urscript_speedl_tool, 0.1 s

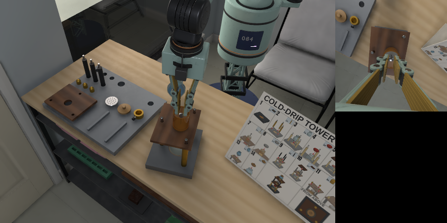R 54 692 646, 0 100 0, 97 0 -25, 15. Base. Camera 1774, 1 74 67, 100 -1 0

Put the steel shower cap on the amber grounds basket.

speedl(in_tool([0.001, 0.000, -0.006, 0.00, 0.00, 0.00]), a=5)
rq_move(233)
set_base([0.000, 0.000, 0.00])
